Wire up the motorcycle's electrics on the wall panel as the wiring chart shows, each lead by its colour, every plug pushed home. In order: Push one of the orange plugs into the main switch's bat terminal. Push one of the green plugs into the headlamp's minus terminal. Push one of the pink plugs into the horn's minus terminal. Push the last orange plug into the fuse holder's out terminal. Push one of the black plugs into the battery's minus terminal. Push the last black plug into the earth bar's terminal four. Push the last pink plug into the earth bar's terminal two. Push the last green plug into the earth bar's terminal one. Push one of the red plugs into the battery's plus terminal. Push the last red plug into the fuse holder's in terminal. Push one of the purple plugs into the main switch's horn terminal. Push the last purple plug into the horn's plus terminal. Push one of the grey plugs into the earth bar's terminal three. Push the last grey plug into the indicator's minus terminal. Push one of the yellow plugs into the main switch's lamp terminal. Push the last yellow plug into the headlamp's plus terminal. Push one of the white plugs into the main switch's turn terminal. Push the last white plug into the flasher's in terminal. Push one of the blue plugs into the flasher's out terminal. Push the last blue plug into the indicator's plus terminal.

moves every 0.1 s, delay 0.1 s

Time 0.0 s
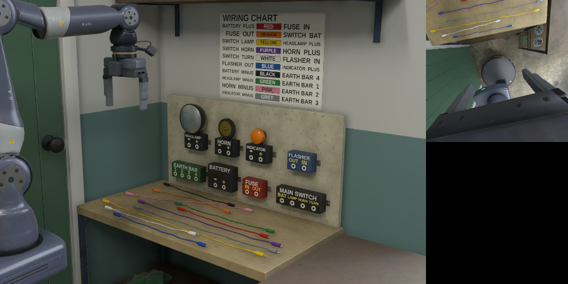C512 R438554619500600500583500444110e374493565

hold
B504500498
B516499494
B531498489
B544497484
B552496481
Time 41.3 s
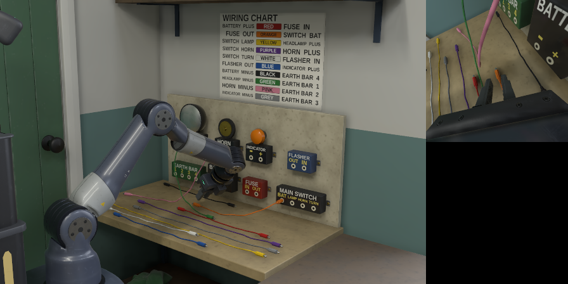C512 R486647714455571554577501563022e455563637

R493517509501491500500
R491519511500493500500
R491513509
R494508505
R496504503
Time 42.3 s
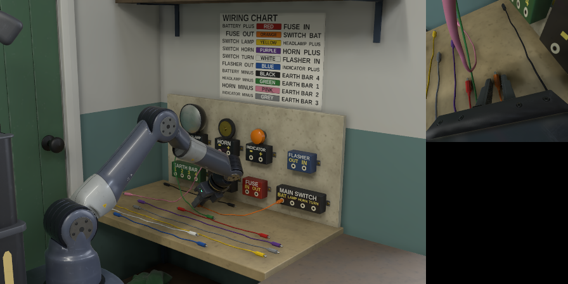C512 R482656719450570550571500570018e458569643

hold
hold
hold
R504489496
R508480492500502500500
R513482490500509500500
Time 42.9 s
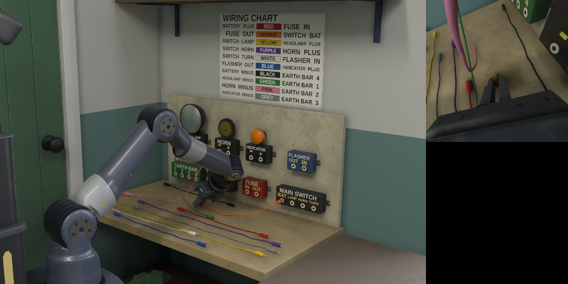C512 R483654719450570550571500570011e457569642

R515490490500515500500
R518493490500518500500
R518494490500519500500
R518495489500520500500
R517495489500519499500
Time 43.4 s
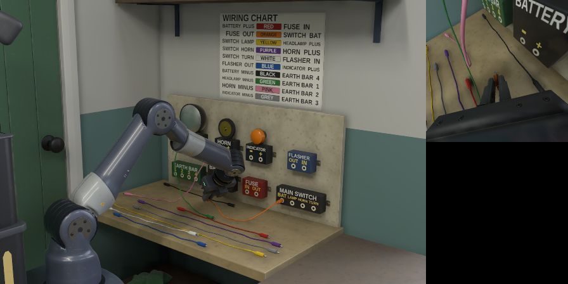C512 R491648714465570562587501548011e455562634

R518495489500518499500
R518495489500518500500
R518495489500519500500
R518494490500519500500
R518495489500519500500
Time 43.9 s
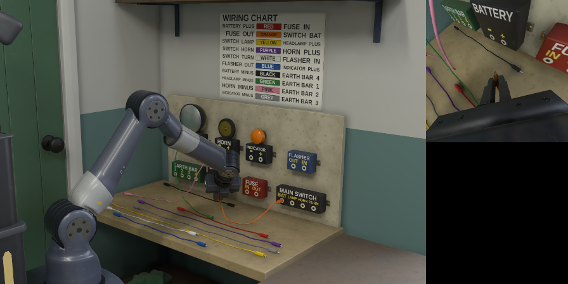C512 R501646708489570570599500515011e451556628

R518495489500519499500
R518495489500519499500
R518495489500519500500
R518495489500519500500
R518495490500519499500
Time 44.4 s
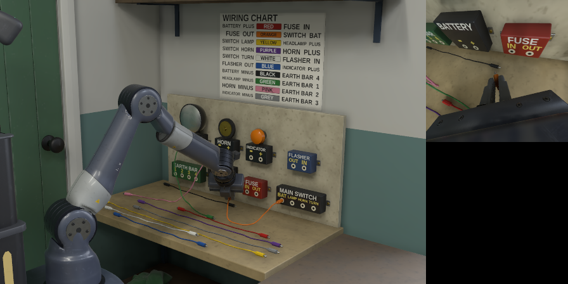C512 R512644702515570569598500478011e447551625

R518496490500518500500
R519496491500519500500
R519497495499520500500
R517500501499518500500
R515501508500512499500
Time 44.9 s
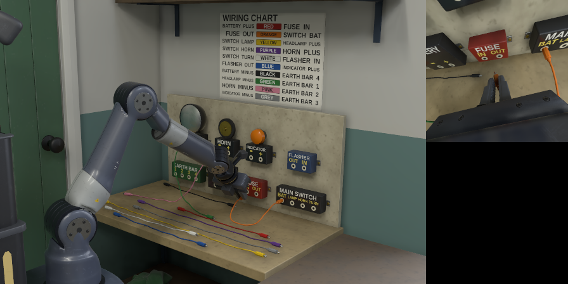C512 R522642698539571559583500445011e444550625

R513501511501507499500
R507500508
R502499503
hold
hold
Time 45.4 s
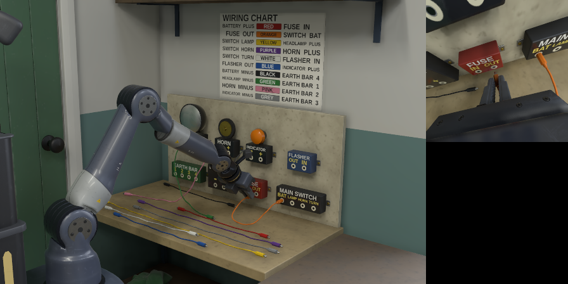C512 R528643702546570554576500435011e446552628

R502500502500500501500
R505500505
R507500507
R507498508
R508498509
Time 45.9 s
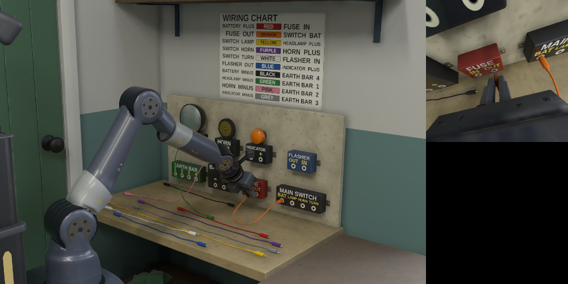C512 R530643704546571554576500435011e448554630

R509499510
R508499509501500499500
hold
hold
R502499501
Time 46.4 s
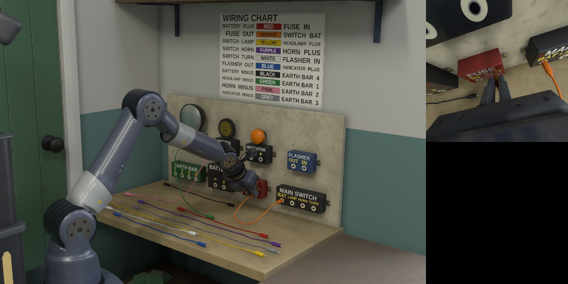C512 R531643706545572553576501435011e449556631

R499500498
R499499497
hold
R499499498
hold
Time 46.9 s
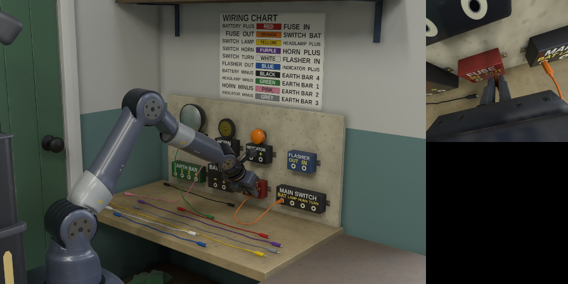C512 R531643706546571554576500435011e449555631

R499499498500500500511
hold
hold
hold
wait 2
R492491490
